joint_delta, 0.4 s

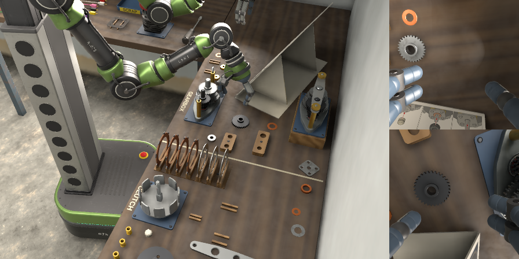R joints -16 17 101 -26 -89 -142, 586 -125 921, -3 1 -100, -88 47 3, 72, tips 0 -45 145, 12 44 146, -12 44 146. L joints 4 26 97 -35 -99 -132, 619 316 978, 0 0 -100, 42 91 0, 67, tips 0 43 145, 12 -42 147, -12 -42 147. Torso joints 624. Base. Camera 548 -1189 1863, -7 69 -72, 100 9 -1

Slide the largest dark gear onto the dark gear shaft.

R528518408476550573499t500500500i500500500m500501500 L500500501500500500501t500501500i500500500m500500500 B500500500
